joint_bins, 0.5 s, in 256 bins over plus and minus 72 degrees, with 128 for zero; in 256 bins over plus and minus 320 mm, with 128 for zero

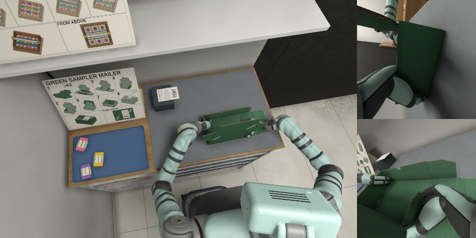R joints 23 52 -20 100 116 -66 58, 454 -179 35, -35 86 -38, 89 17 -42, 51, tips 17 -7 103, 13 77 106, 5 37 62. L joints 37 16 -23 100 66 -76 -43, 537 16 30, 58 -10 -81, 4 99 -10, 5, tips 11 -28 104, 17 -45 103, 3 -46 104. Torso joints 220. Base. Camera 164 220 1060, 37 -7 -93, -18 -98 0

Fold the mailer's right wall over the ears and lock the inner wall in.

127 128 128 128 128 128 127 164 128 128 128 128 128 128 128 128 128 135 127 126 131 126 111 152 29 126 136 130 128 126 129 128 127 129 128 128 128 128
